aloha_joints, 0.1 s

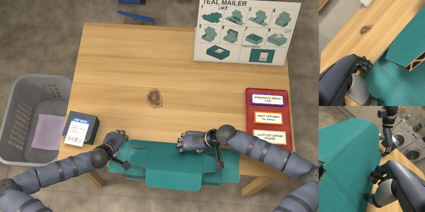R joints 82 46 -100 106 106 -43 -40, 457 -79 829, 1 6 -100, 2 100 6, 28, tips 15 25 124, 21 68 125, 4 69 125, -13 69 122, -27 71 109. L joints 66 61 -97 119 33 -48 61, 475 205 755, 0 0 -100, -95 33 0, 85, tips 13 5 123, 22 -95 125, 4 -95 125, -12 -96 122, -28 -97 106. Torso joints 625. Base. Camera 95 11 2124, 39 3 -92, 5 -100 -1
[1.160, 1.067, -1.695, 2.072, 0.567, -0.841, 1.058, 0.89, 0.013, 0.005, 0.123, 0.022, -0.095, 0.125, 0.004, -0.095, 0.125, -0.012, -0.096, 0.122, -0.028, -0.097, 0.106, 1.438, 0.804, -1.742, 1.854, 1.845, -0.746, -0.706, 0.30, 0.015, 0.025, 0.124, 0.021, 0.068, 0.125, 0.004, 0.069, 0.125, -0.013, 0.069, 0.122, -0.027, 0.071, 0.109, 0.625, 0.000, 0.000, 0.000]

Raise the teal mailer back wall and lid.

[1.120, 1.070, -1.698, 2.057, 0.494, -0.811, 1.096, 0.85, 0.015, 0.001, 0.125, 0.021, -0.095, 0.125, 0.004, -0.095, 0.125, -0.012, -0.096, 0.122, -0.027, -0.097, 0.106, 1.384, 0.771, -1.729, 1.762, 1.866, -0.747, -0.786, 0.30, 0.015, 0.024, 0.124, 0.021, 0.068, 0.125, 0.004, 0.068, 0.125, -0.013, 0.069, 0.122, -0.027, 0.071, 0.109, 0.625, 0.000, 0.000, 0.000]
